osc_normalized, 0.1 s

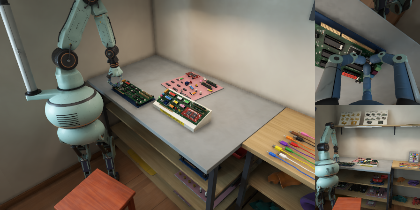R 139 -245 33, 0 0 -100, 82 57 0, 12, tips 0 -13 131, 14 7 132, -13 6 132. Base. Camera -1304 -469 805, 83 -2 -55, -7 -100 -6

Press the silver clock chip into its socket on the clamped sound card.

[0.000, 0.000, 0.000, 0.000, 0.000, 0.000, 1.00, 0.000, 0.000, 0.000, 0.000, 0.000, 0.000, 0.000, 0.000, 0.000, 0.000, 0.000, 0.000]
